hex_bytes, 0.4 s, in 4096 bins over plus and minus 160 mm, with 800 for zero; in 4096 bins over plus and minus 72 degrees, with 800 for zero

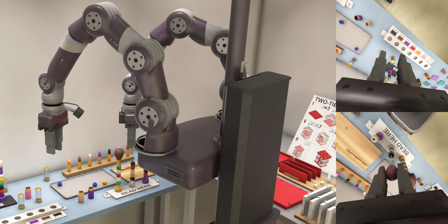R -98 714 1707, 1 100 0, 9 0 -100, 25. L -333 661 1502, 1 100 0, -41 0 -91, 26. Base. Camera 902, 2 33 94, 100 -5 0

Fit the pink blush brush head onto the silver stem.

801802847800800800CCD8047FF7FE800800800B81800800800
